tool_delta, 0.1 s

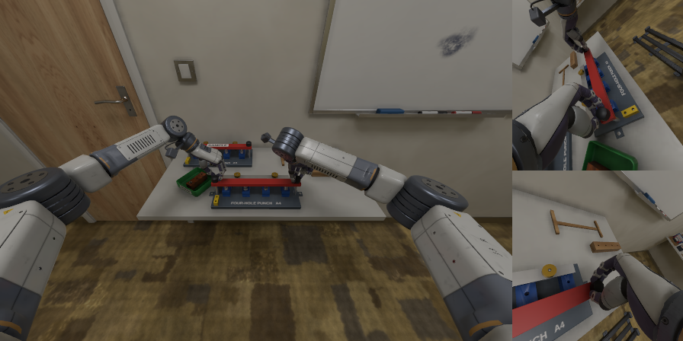R 153 438 511, 0 100 1, 72 -1 70, 17, tips 13 30 124, 24 57 124, 7 66 125, -10 43 56, -22 41 51. L -159 439 515, 1 100 1, -100 2 -8, 4, tips 4 -41 119, 24 -65 126, 6 -57 123, -10 -43 56, -22 -42 51. Base. Head 0 38. Camera 528, 0 62 78, 100 0 0

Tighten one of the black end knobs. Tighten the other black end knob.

R495500498500500513483t510525490i498492497m499483492r500500500l501500500 L506499498498501514496t509484495i497520493m500505498l500500500 B500500500
